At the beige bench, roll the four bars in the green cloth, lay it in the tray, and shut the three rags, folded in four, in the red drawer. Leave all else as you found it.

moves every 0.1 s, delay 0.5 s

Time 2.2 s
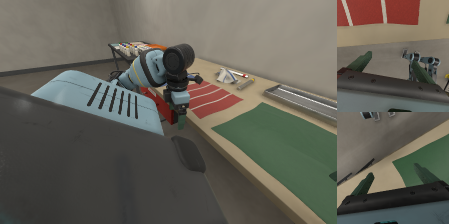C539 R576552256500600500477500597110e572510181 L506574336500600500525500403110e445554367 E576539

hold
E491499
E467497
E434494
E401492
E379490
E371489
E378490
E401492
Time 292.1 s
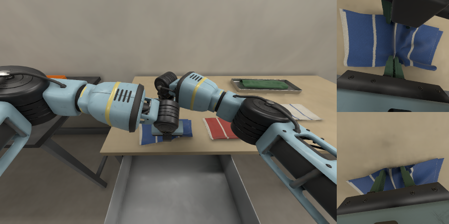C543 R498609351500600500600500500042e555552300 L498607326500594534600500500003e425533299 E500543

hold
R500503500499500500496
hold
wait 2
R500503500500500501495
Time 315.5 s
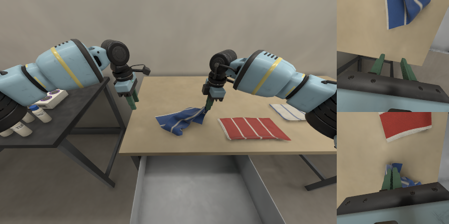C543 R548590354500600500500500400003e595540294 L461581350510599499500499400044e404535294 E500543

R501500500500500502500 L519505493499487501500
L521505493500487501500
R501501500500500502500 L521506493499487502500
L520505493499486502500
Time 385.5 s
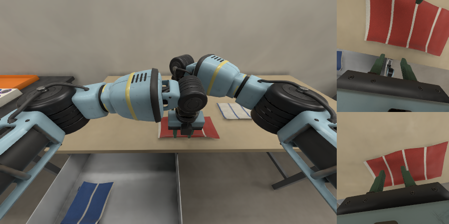C543 R512594352500600492600500500044e566542301 L512594317499599512600500501044e437542301 E500543

hold
hold
R500503499500500500504 L500503501499500500504
R501506498 L501506502
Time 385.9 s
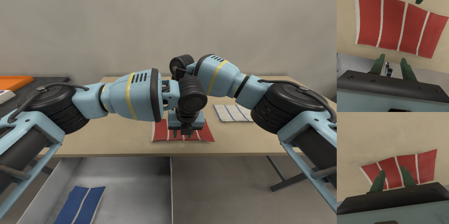C543 R512594352500600492600500500044e565542301 L512594317499599512600500501044e436542300 E500543

R502510497 L501509503498500500500
R503512496 L502511504497500500500
R503514496499500500500 L502514506496500500500
R503515495 L502516506496501500500
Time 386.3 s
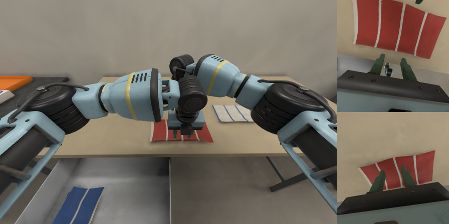C543 R512594352500600492600500500045e566543301 L513594317500599512600500501044e436543300 E500543

R502516496 L501518505497501499500
R501516498 L501517503498500499500
R501514499 L500515501
R501512499 L501512500
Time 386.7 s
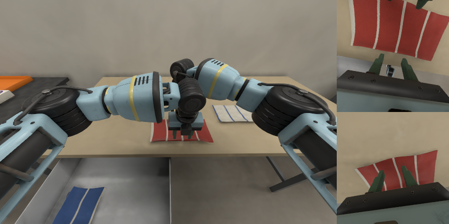C543 R513599350500600492600500500048e568545301 L513598319499600508600500501048e438546300 E500543

R500509500 L500509500
R500506501 L500507500
hold
R500502500
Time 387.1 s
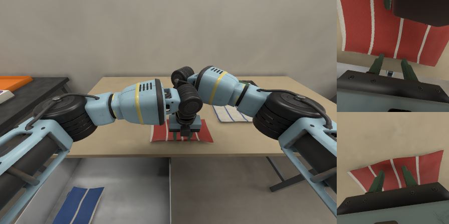C543 R514606349500600491600500500048e569549300 L513606321500600503600500500048e439551300 E500543

hold
L500502500500500500497
R500502500500500500496 L500502500500500500505
hold
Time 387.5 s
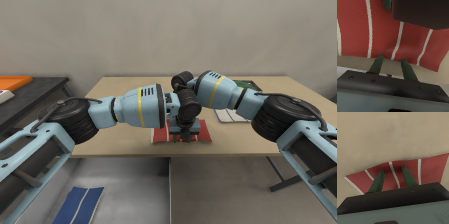C543 R514609349500600491600500500048e569550300 L514609321500600503600500500048e439552300 E500543

hold
hold
R500502500499500500496 L500502500500500500496
hold
hold
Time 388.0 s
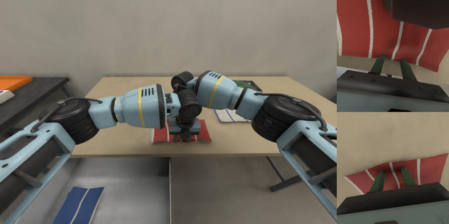C543 R514609349500600491600500500044e569550300 L514609321500600504600500500044e439552300 E500543

R500502500500500500496 L500502500499500500496
hold
hold
R500502500500500500495 L500502501500500500495
hold
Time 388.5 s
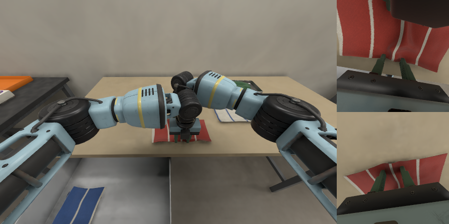C543 R514609349500600491600500500040e569550300 L514609321500600504600500500040e439552300 E500543

hold
R500502500500500500496 L499502500500500500496
hold
hold
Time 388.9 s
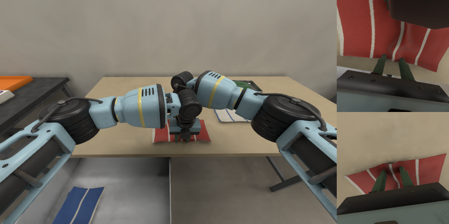C543 R514609349500600491600500500032e569550300 L514609321500600503600500500032e439552300 E500543

R501502501499500500496 L500502500500500500496
hold
R500502500
hold
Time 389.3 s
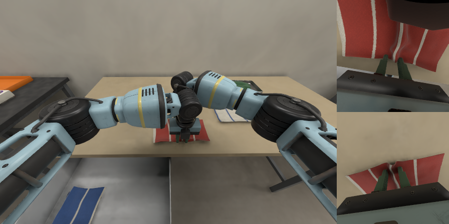C543 R514609349500600492600500500028e569550300 L514609321500600504600500500028e439552300 E500543

R500502500500500500496 L500502500499500500496
hold
hold
hold
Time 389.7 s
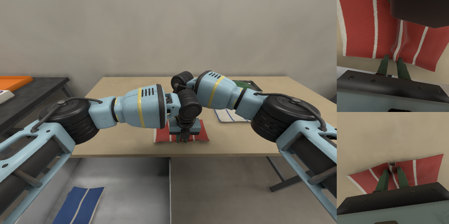C543 R514609349500600491600500500024e569550300 L514609321500600504600500500024e439552300 E500543

R500502500500500500495 L500502500500500500495
hold
hold
hold
hold
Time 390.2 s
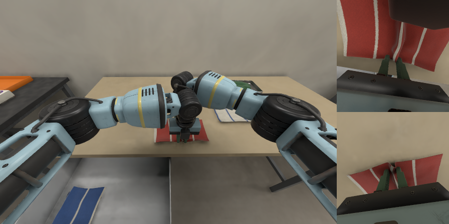C543 R514609349500600491600500500020e569550300 L514609321500600503600500500020e439552300 E500543

hold
R501502500500500500496 L500502500500500500495
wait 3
R500502501499500500494 L499502500499500500493
R500502501499500500494 L499502500499500500493
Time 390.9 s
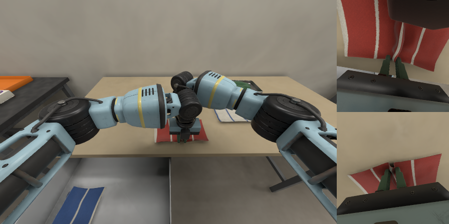C543 R514609349500600491600500500016e569550300 L514609321500600504600500500016e439552300 E500543

R500502500 L499503500500500500495
L499503500500500500495
L499502500499500500495
hold
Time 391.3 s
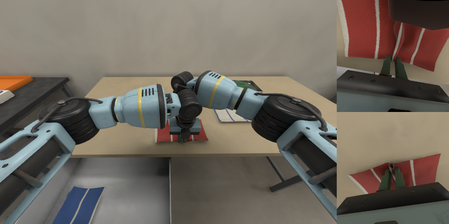C543 R514609349500600491600500500010e569550300 L514609321500600504600500500010e439552300 E500543

L500503500
hold
hold
hold
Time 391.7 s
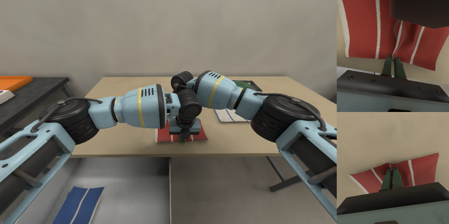C543 R514609349500600491600500500005e569550300 L514609321500600504600500500009e439552300 E500543

hold
hold
hold
hold
hold
L500503500500500500500
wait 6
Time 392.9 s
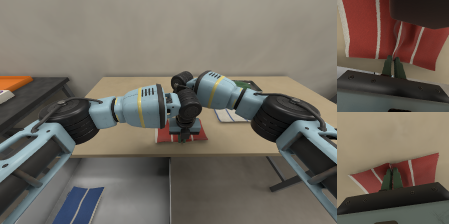C543 R514609349500600491600500500005e569550300 L514609321500600504600500500009e439552300 E500543

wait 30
R500500500 L499500500
R500497500 L499497500
R500491500 L500492500
R500486500 L500486500e500489501
R500484500 L500485499
R501485501 L500485499
R500486501 L501486500
R500488500 L500488500
R500492500 L500491500500501500490
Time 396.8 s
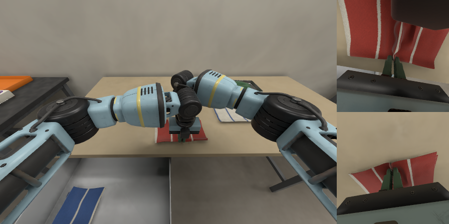C543 R514606348500600491600500500005e569548300 L514606321500600504600500500004e439550300 E500543

R500495500500500501500 L500494500
hold
hold
hold
